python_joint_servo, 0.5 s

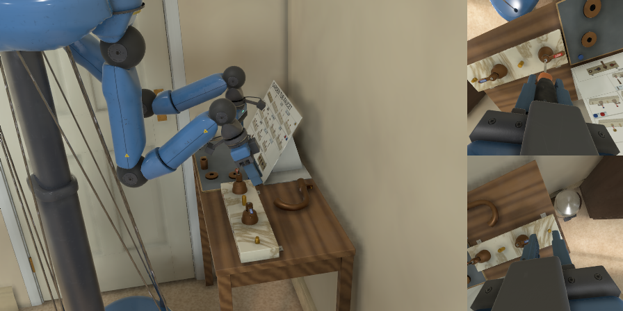R joints 40 -10 139 0 -107 0, 331 -427 271, 29 -24 -93, -64 -77 0, 26. L joints -43 33 79 0 -112 165, 473 -151 246, -1 1 -100, 85 52 0, 33. Torso joints 824. Base. Camera -456 -1406 1009, 52 72 -47, 79 -61 -6
right.servo_j([0.700, -0.173, 2.434, 0.001, -1.873, -0.005])
right.gripper.move(0.026)
left.servo_j([-0.751, 0.581, 1.372, 0.001, -1.962, 2.871])
left.gripper.move(0.033)
torso.move(0.824)
base.move(0.000, 0.000, 0.000)

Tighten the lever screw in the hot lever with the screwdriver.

right.servo_j([0.699, -0.171, 2.432, 0.001, -1.873, -0.004])
left.servo_j([-0.751, 0.582, 1.353, -0.004, -1.948, 2.327])
left.gripper.move(0.000)
